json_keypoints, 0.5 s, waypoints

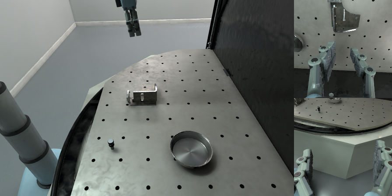R 457 -341 1111, 48 81 -34, 88 -47 10, 104. L 407 525 1236, 12 8 -99, -70 71 -3, 30. Camera 956 48 1500, -55 53 -64, 71 71 -2
{"right": {"points": [399.9, -438.2, 1151.1, 402.8, -311.5, 1104.6, 511.4, -370.2, 1116.5]}, "left": {"points": [392.6, 515.7, 1354.8, 389.2, 543.2, 1235.4, 424.3, 507.7, 1236.7]}}

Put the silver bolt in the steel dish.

{"right": {"points": [400.6, -438.1, 1133.4, 403.5, -311.4, 1086.8, 512.1, -370.1, 1098.7]}, "left": {"points": [393.4, 515.4, 1336.3, 390.0, 543.2, 1217.0, 425.2, 507.7, 1218.2]}}
